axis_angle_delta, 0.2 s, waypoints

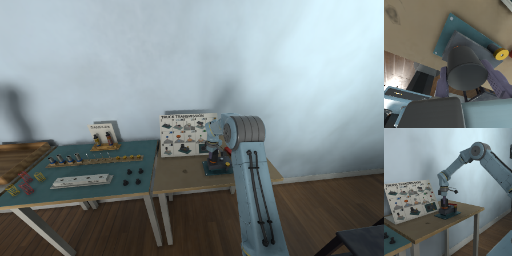R 642 -11 921, 0 1 -100, 64 -76 0, 56. Camera 30 174 1487, 86 -10 -51, -11 -99 0

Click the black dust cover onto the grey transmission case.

position: 0.0 -0.1 -0.4; gripper: 4.4
